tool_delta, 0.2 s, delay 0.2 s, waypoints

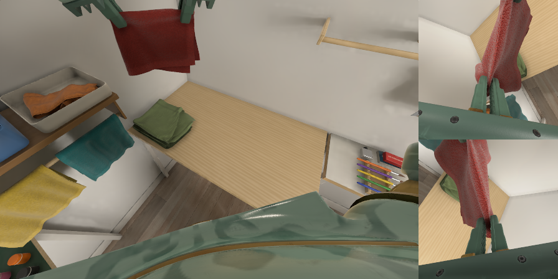R -52 84 395, -34 77 54, -19 -62 76, 10. L -184 84 364, 5 78 62, 19 60 -77, 7. Base. Head -14 54. Camera 1456, 0 81 58, 100 0 0

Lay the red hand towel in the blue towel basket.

R501500501500500500496 L499500500500500500498 B509546635 E504495
